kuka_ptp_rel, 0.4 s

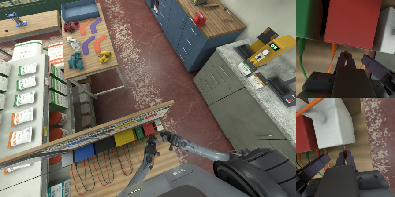R joints -23 30 -44 87 4 -22 54, 189 -149 65, 36 29 -89, 0 -95 -31, 11. L joints -18 1 -52 70 19 -28 37, 189 -65 66, 36 -29 -89, 0 -95 31, 11. Torso joints 754. Base. Camera 213 -19 1061, 34 -12 -93, -33 -94 0

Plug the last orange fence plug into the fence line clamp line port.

R: PTP_REL {A1 1.85, A2 0.08, A3 0.06, A4 -0.22, A5 -1.09, A6 -0.75, A7 0.78}
R: GRIP(0.0)
L: PTP_REL {A1 1.34, A2 -0.45, A3 0.55, A4 -0.59, A5 -0.23, A6 -0.20, A7 -0.19}
L: GRIP(0.0)
